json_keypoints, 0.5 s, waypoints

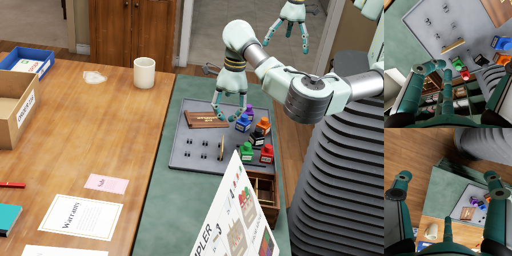R 379 -174 1021, 0 0 -100, 0 100 0, 142, tips 0 -82 147, 71 41 147, -71 41 147. L 503 285 949, -1 7 -100, 17 -98 -7, 77, tips 0 112 126, 12 -6 146, -12 -7 147. Base. Camera 394 1377 1635, 15 -81 -56, -96 -25 10
{"right": {"points": [379.7, -173.7, 1140.8, 379.2, -254.7, 1020.8, 379.7, -92.6, 1020.8], "thumb": [0.0, -81.8, 146.7], "index": [70.7, 40.8, 146.7], "middle": [-70.7, 40.8, 146.7]}, "left": {"points": [504.5, 276.4, 1069.1, 510.8, 237.0, 946.0, 494.6, 332.1, 952.7], "thumb": [0.0, 111.6, 126.1], "index": [11.8, -6.4, 146.2], "middle": [-12.1, -6.8, 146.7]}, "base": [0.0, 0.0, 0.000]}

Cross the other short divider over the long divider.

{"right": {"points": [379.9, -173.8, 1140.7, 379.3, -254.6, 1020.6, 379.8, -92.5, 1020.8]}, "left": {"points": [504.3, 275.8, 963.4, 510.7, 236.2, 840.4, 494.4, 331.6, 847.1], "thumb": [0.0, 111.3, 126.7], "index": [11.9, -6.4, 146.1], "middle": [-12.1, -6.8, 146.8]}, "base": [-0.1, -0.1, 0.000]}
